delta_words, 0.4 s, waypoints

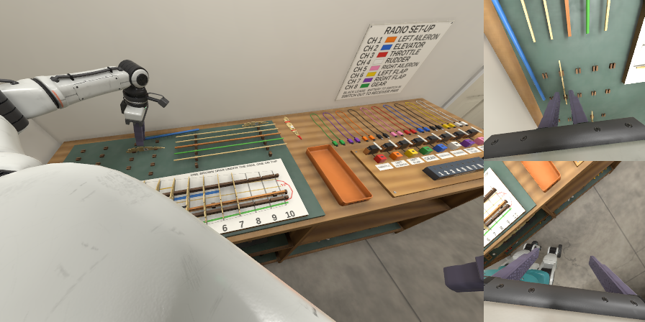R 314 234 -18, 0 100 0, 83 0 -56, 128. L -408 433 493, -34 94 -7, 21 0 -98, 22. Base. Head 34 49. Camera 503, 0 75 66, 100 0 0

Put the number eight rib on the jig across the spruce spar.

R right 0 L right 1 down 39 tipaway 0 B500500500
